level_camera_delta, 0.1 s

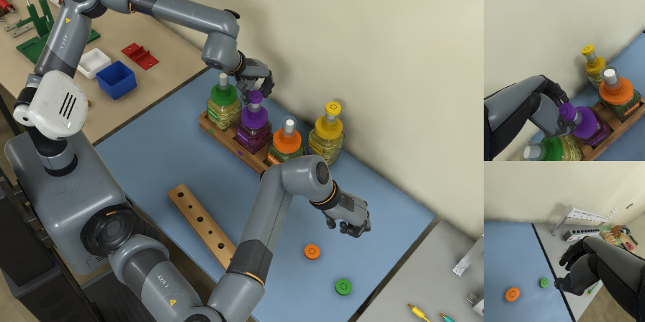R 239 957 525, -1 100 -1, 99 1 -15, 26, tips 17 26 124, 25 68 124, 6 68 125, -13 40 66. L 52 962 928, 1 100 0, -81 1 -59, 40, tips 17 -17 123, 26 -73 125, 6 -74 125, -14 -43 56. Base. Camera 1207, 1 81 59, 100 -1 0

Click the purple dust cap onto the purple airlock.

R500500500500500500499t500499500i500499500m500500500r500501499 L501488501500500500507t500502500i501494500m500495500r500502505 B500500500
